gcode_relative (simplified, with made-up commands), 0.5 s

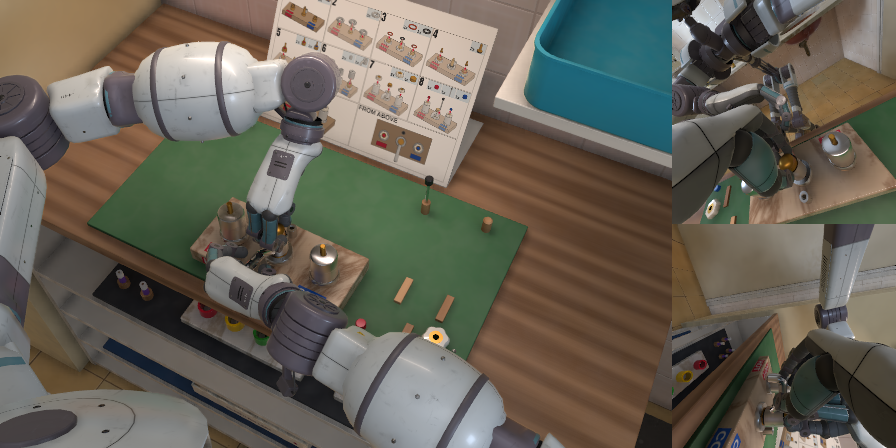R 525 283 108, 56 53 -64, -54 82 20, 22, tips 22 37 153, 30 79 155, 6 80 154. L 602 312 113, 0 -1 -100, 89 46 0, 21, tips 20 -36 153, 34 -81 156, 9 -74 153. Base. Camera 237 -275 1043, 38 46 -80, 76 -65 -1

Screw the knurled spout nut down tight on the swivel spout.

T1 G91 G1 X0.0 Y0.0 Z0.0 A0.0 B0.0 C0.0 S21.6
T2 G91 G1 X0.0 Y0.8 Z2.2 A-0.2 B0.2 C18.4 S37.4
T2 M100 (thumb) 0.5 10.0 -0.3
T2 M100 (index) 0.1 -5.4 -0.3
T2 M100 (middle) 0.5 -14.4 0.0
